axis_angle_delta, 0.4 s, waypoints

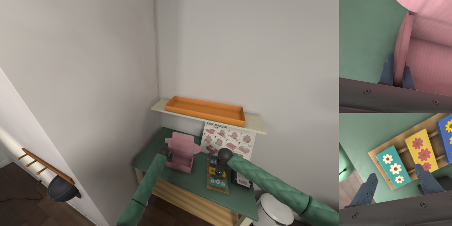R 679 -294 119, 9 2 -100, 90 -44 7, 72. L 864 66 25, 50 -12 -86, -24 -97 0, 9. Base. Camera 152 2 909, 86 7 -50, 7 -100 0

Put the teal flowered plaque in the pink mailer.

right position: -1.1 -2.0 -0.6; rotation: -0.16 0.24 0.96 14.8
left position: 0.0 0.0 -0.4; rotation: -0.31 -0.93 0.21 1.1; gripper: 0.0
base: 0.0 0.0 0.0
